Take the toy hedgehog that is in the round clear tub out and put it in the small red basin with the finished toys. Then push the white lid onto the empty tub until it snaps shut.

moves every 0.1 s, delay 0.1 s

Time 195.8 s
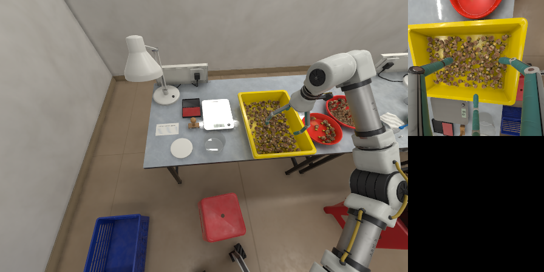C561 R586636346508599515457517411128t500430699i561535700m439535700e624609268

R428500489497500502500
R428499489
R428499489498500502500
R428499489498500502500
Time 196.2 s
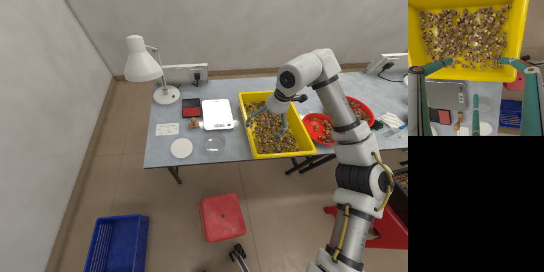C561 R564637342507599512457514411128t500430699i561535700m439535700e613606273

R428500489497500502500
R428500489
R428500489497500502500
R428500489e446493509
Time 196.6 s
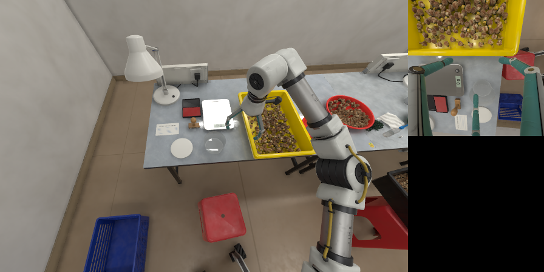C561 R541637339505599509457510411128t500430699i561535700m439535700e599604278

R429499489498500502500e445488505
R429499489498500501500e441488502
R428499489498499502500
R428500489498500502500
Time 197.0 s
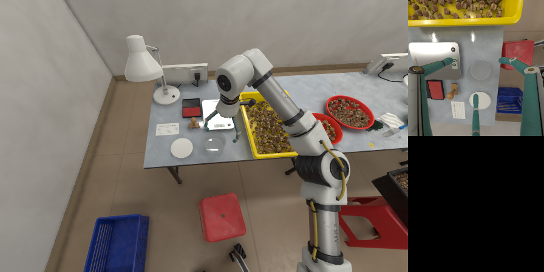C561 R519637336504600506456507410128t500430699i561535700m439535700e582600280

R428500489498500502500
R428499489498500502500
R429501489
R430507489498500501500
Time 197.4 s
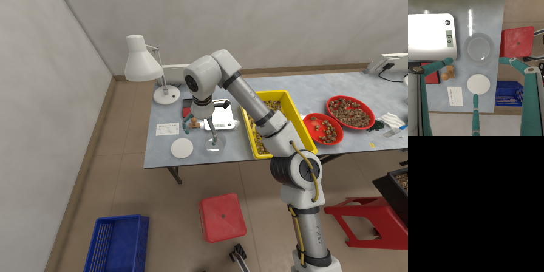C561 R496637333502600503456504410128t500430699i561535700m439535700e562598278

R433514489498500501500
R443528490498500501500
R456541492
R473549494499500501500
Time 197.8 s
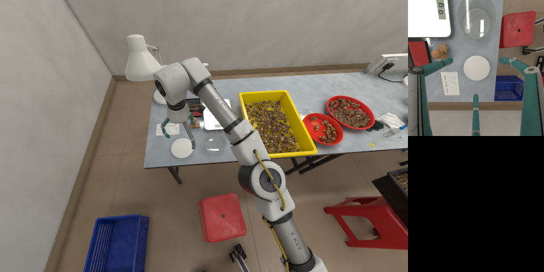C561 R476643331501600500456501410128t500430699i561535700m439535700e538600272

R486549496
R494544497
R498537497
R499529497
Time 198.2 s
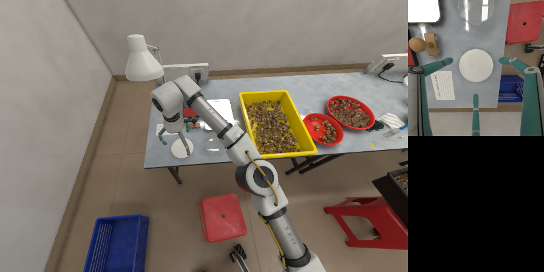C561 R471658330501600500456500410128t500430699i561535700m439535700e538608275

R500521498
R500512498
hold
R501501498
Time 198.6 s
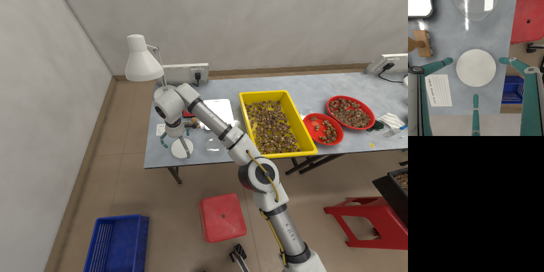C561 R471665330500600500456500410128t500430699i561535700m439535700e541612278

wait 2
R500499498
hold
R501501497
R502503497
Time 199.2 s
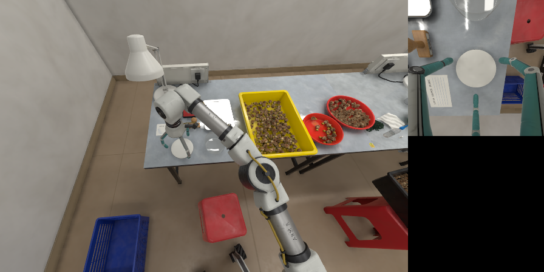C561 R471665330500600500456500410128t500430699i561535700m439535700e541612278

R502505497
R501506498
R500506498
R500507498
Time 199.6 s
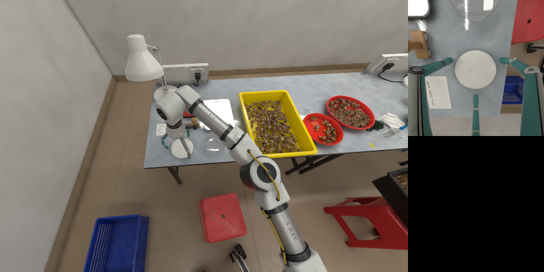C561 R471667329500600500456500410128t500430699i561535700m439535700e543613279

R501507498
R501507498
R501506498
R500506498
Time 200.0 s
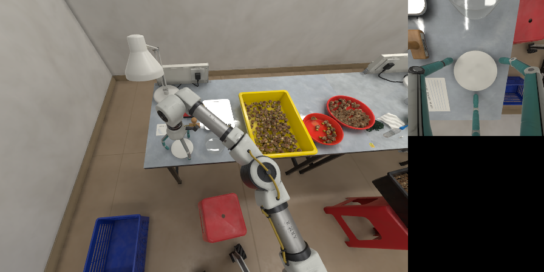C561 R471669329500600500456500410128t500430699i561535700m439535700e544614279

R500506498
R500507498
R500499499500500500500m500501500
R499499499
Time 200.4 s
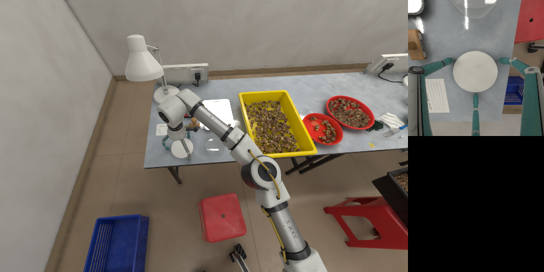C561 R471671330500600499456499410128t500430699i561535700m438535700e544616280

hold
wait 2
Rm500501499
Rt500501500
Rt500506500i495498500m505497500
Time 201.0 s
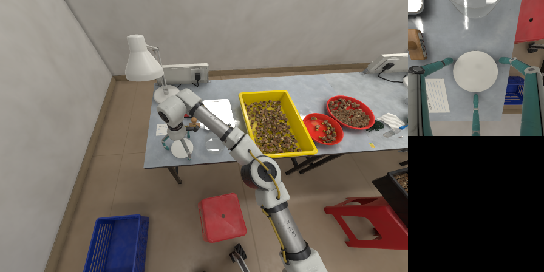C561 R471670329500600499456499410129t500430699i562535700m439535700e544615280

R500499498t500512500i490495500m510494501
Rt500512500i490495500m511493501
Rt500505500i491495500m505497500
Ri497498500
